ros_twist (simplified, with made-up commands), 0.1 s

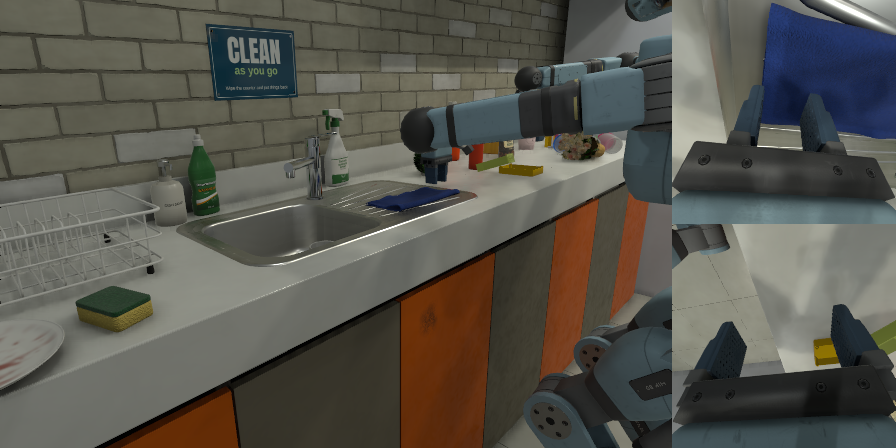R 504 -213 1082, -1 0 -100, 100 0 -1, 89. L 660 32 969, -1 0 -100, -1 100 0, 40. Camera -126 1160 1228, 72 -64 -28, -67 -74 -4

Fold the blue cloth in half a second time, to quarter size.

right_twist: {linear: {x: 0.000, y: 0.000, z: 0.000}, angular: {x: 0.00, y: 0.00, z: 0.00}}
right_gripper: {position: 0.089}
left_twist: {linear: {x: 0.001, y: -0.002, z: -0.039}, angular: {x: 0.00, y: 0.00, z: 0.00}}
left_gripper: {position: 0.040}
